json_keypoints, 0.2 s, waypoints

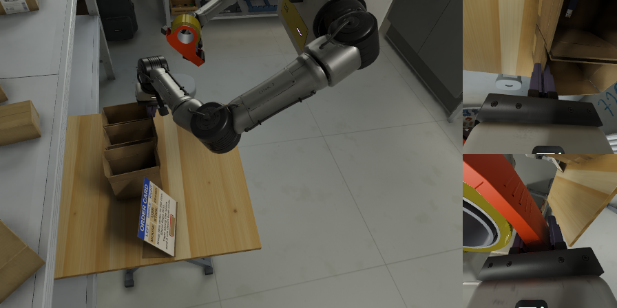R 361 -231 281, 14 99 -5, 45 -11 -89, 30. L 527 8 242, 15 2 -99, 98 9 15, 1. Base. Camera 485 826 1079, -18 -57 -80, -98 21 7
{"right": {"points": [344.1, -350.1, 287.1, 350.2, -228.8, 303.6, 372.7, -234.2, 259.3]}, "left": {"points": [508.3, 6.2, 360.7, 537.2, 9.0, 243.8, 516.1, 7.1, 240.5]}, "base": [0.0, 0.0, 0.000]}

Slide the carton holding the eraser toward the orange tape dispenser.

{"right": {"points": [344.2, -350.2, 287.5, 357.1, -230.5, 290.8, 366.1, -232.7, 273.1]}, "left": {"points": [488.4, 3.0, 360.7, 516.7, 5.7, 243.7, 497.0, 4.0, 240.6]}}
